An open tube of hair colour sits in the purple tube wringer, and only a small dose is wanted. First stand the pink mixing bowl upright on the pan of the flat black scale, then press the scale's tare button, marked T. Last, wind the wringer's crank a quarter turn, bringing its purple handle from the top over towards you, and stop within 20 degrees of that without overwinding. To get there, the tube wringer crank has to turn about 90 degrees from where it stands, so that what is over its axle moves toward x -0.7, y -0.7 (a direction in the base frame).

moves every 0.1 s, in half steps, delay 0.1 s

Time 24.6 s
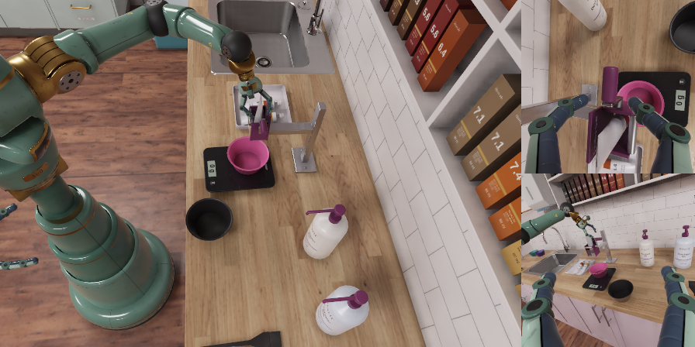C558 R421640305584508554552518417083t500450596i500549597e353690292 L519665398537587467407535490032t500522596i500479597e453639450

L496498500
L498502498
L503516492
L509532485t500495500i500505500
L510540483
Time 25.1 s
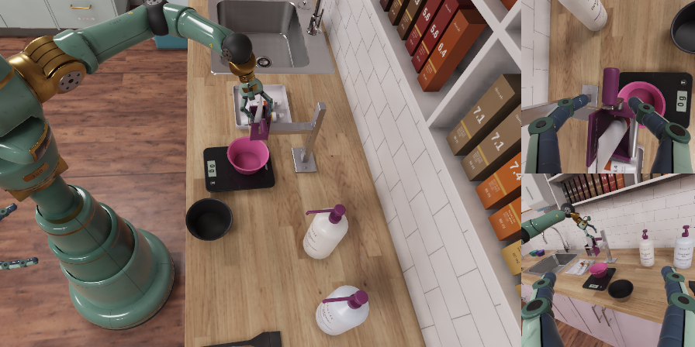C558 R420640305584508554552518417083t500450596i500549597e353690292 L520667397537587467407536490032t500522596i500479597e453637449

L509538485t500495500
L503522492t500495500i500505500
Lt500496499i500505499
Lt500486495i500520492
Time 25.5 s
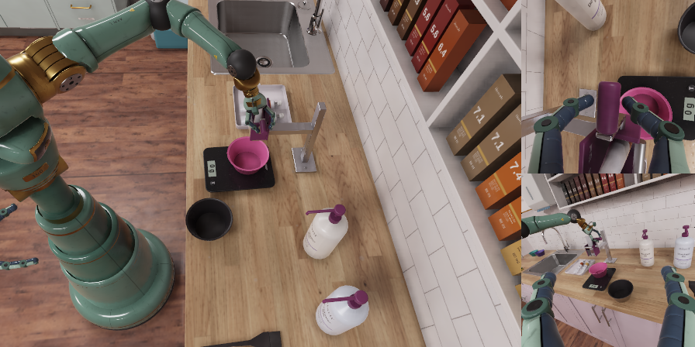C558 R421640305584508554552518417083t500450596i500549597e353690292 L522674394537587467407536490021t500516596i500484597e456632446

Lt500494498i500507498
Lt500488495i500516493
hold
Lt500490496i500513495
Lt500492497i500510496
L494494499t500494498i500508498
L492494499t500495498i500506498
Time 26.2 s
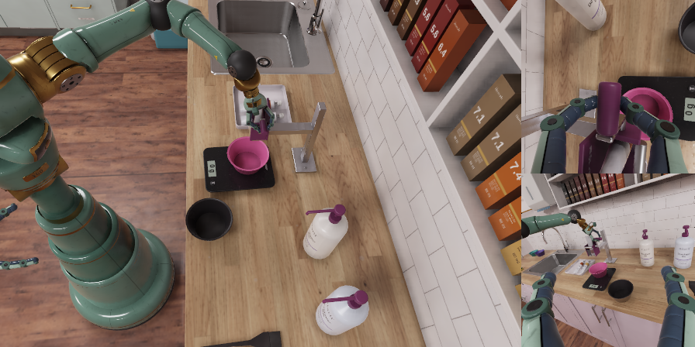C558 R421640305584508554552518417083t500450596i500549597e353690292 L522674394537587467407536490012t500512596i500489596e456632446

Lt500496499i500505499
Lt500497500i500504499
Lt500498500i500503499
Lt500499500i500502499
L494498499500500498500i500501499
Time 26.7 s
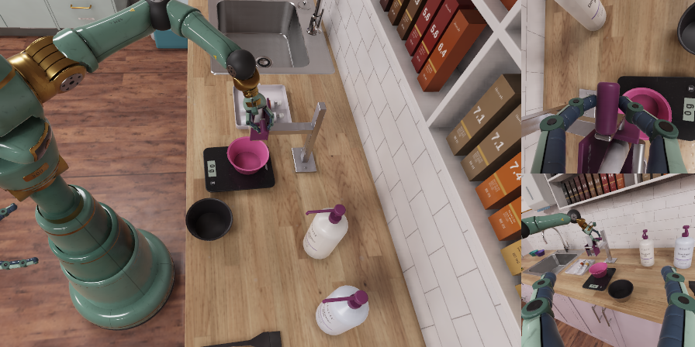C558 R421640305584508554552518417083t500450596i500549597e353690292 L522674394537587467407536490014t500512596i500487597e455632447

L490498499499500494500t500500499
L484498500501500488500
L478500500502502482500i500502500
L474504499502502476500t500502501
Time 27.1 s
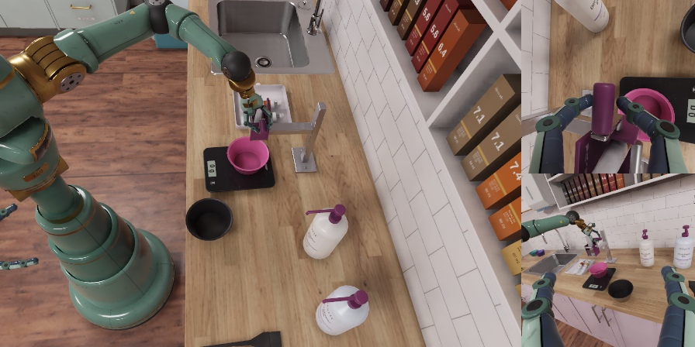C558 R421640305584508554552518417083t500450596i500549597e353690292 L521674394542584467410541490018t500512596i500483597e454636448

L470508497503500472500
L468512497503498468500t500501501i500507499
L470516497503500466500i500510498
L472520497505500465500i500511498
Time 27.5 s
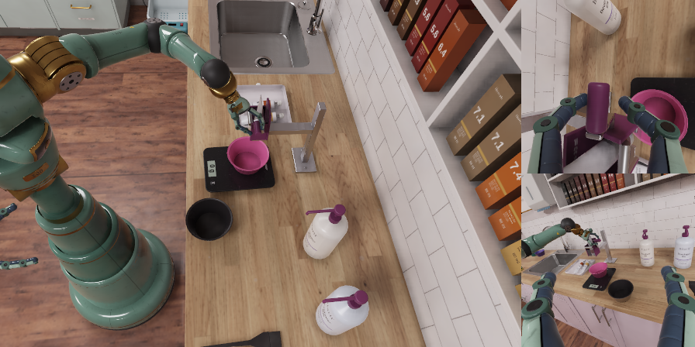C558 R420640305584508554552518417083t500450596i500549597e353690292 L515676393560574468421560491023t500514597i500480598e448654452

L474524499505500465500i500513497
L478526500503500468500i500514497
L482526500503500470500i500514496
L486524499503500474500i500513496
